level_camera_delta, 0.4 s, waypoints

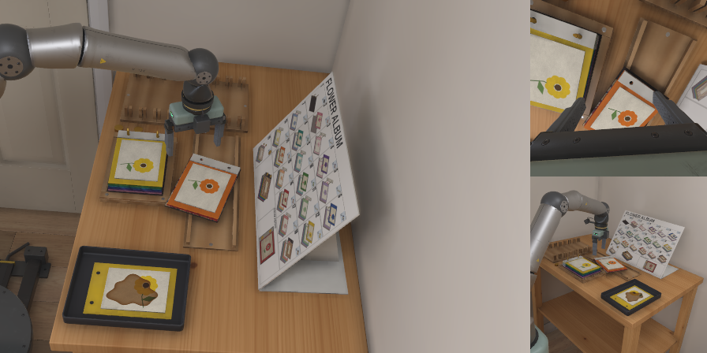R -31 1008 1040, -1 100 0, 91 0 41, 105. Camera 1093, 10 72 69, 99 -13 0

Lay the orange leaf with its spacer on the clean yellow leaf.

R535505463499572500501
